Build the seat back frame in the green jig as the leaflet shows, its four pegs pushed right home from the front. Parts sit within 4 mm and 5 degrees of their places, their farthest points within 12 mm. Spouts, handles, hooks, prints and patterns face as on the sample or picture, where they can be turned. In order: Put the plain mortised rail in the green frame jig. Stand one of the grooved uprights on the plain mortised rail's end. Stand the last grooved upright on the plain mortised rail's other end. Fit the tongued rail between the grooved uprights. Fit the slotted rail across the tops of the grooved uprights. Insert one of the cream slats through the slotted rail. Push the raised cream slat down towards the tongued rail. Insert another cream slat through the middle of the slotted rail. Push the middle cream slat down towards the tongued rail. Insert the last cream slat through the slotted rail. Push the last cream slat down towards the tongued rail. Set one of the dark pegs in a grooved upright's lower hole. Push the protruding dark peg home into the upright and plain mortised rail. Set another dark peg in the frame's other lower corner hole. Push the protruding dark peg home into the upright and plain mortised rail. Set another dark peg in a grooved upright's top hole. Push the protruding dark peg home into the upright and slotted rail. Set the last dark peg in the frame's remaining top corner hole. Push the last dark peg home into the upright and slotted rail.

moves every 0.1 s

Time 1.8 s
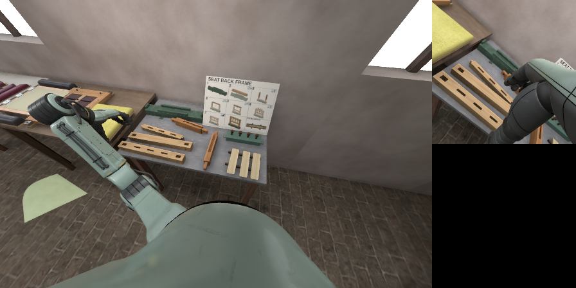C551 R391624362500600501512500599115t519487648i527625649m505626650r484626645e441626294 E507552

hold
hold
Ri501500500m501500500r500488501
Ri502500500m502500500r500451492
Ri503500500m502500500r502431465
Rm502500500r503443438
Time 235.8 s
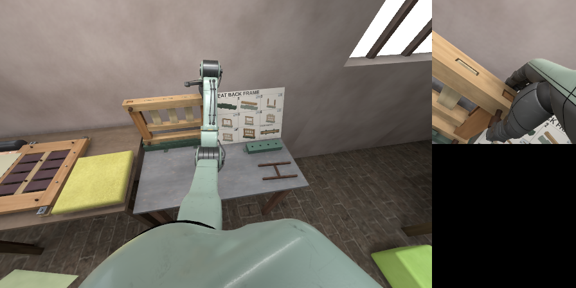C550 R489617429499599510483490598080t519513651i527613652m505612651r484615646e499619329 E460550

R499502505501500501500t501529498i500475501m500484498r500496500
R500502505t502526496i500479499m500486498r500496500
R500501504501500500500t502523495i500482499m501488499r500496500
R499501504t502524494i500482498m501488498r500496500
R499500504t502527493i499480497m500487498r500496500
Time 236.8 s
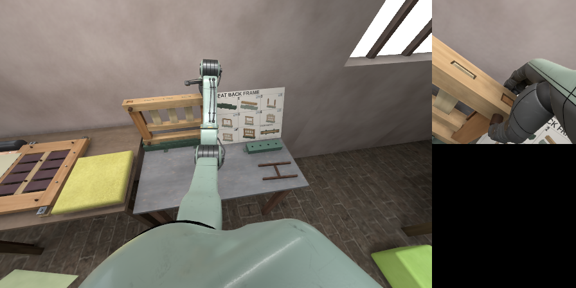C550 R489617432498599511483489598064t519515649i527599651m505599650r484601645e499617330 E460550

Rr500494500
Rt503541490r500494500
Rm501484497
Rt503541490i500479496
Rt503540491i500479497m501485498
Rt503539492i500480497
Rt502538492m500486498
Rt502533493i499483497m500488498r500496500
R500499500501500500500t501515498i500492499m500494499r500498500
Rt501500500i501500500m501500500r500501500
R500498500t500500501i500501500m500501500
Rt500501500i500501500m500501500
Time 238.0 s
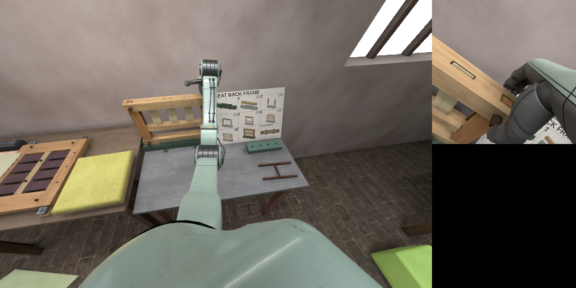C550 R489617432499599512483488598069t520511649i528599650m506599650r484600646e499617330 E460550

Rt500501500i500501500m500501500r500502500
Rt500500499i500502500m500502500r500503500
R500495499t500496499i500506500m500506500r500506500
R500489499t500492500i500508500m500508500r500507500
R500485500t500495500i500505500m500505500r500504500
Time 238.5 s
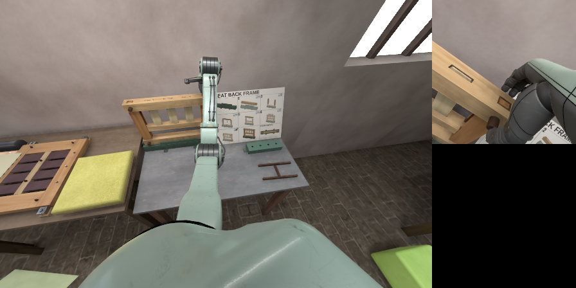C550 R489614432499599512483488598082t520505648i528607650m506607650r484607646e499616330 E460550

R500483499t500499500i500501500m500501500r500501500
R500487499t500502500i500498500m500498500r500499500
Rr500498500
R500500500
Rt500501500
hold
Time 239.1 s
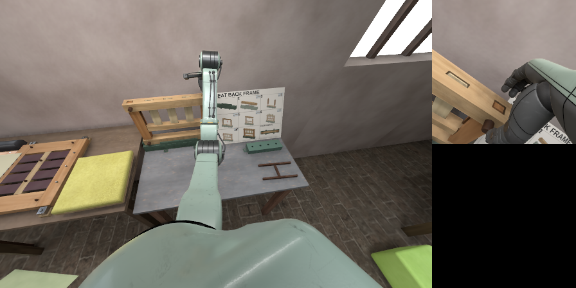C550 R489610432499599512483488598079t520507648i528605650m506605650r484606646e499613332 E460550

R500495500500500501500
R500489501
R500483501500500501500
R500479500
R500477499
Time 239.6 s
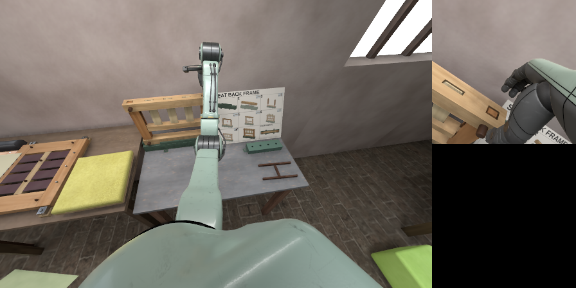C550 R489602432497599512483488598079t520507648i528605650m506605650r484606646e499609334 E460550

R500478499500500499500
R499482499
R499487499
R500493500
hold
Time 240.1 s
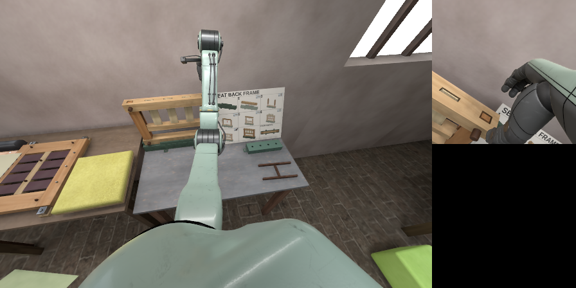C550 R489594432498599512483488598079t520507648i528605650m506605650r484606646e499603336 E460550

hold
hold
hold
hold
hold
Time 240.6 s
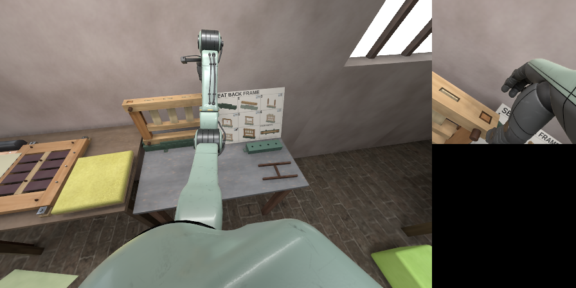C550 R489594432498599512483488598079t520507648i528605650m506605650r484606646e499603336 E460550

hold
hold
hold
hold
hold
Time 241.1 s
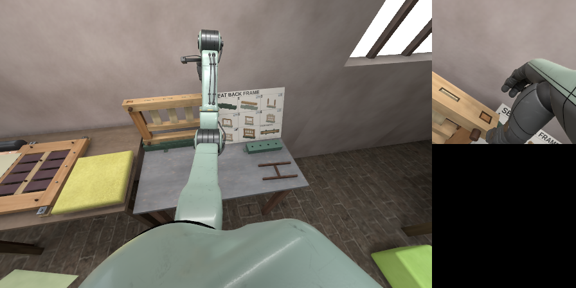C550 R489594432498599512483488598079t520507648i528605650m506605650r484606646e499603336 E460550

done
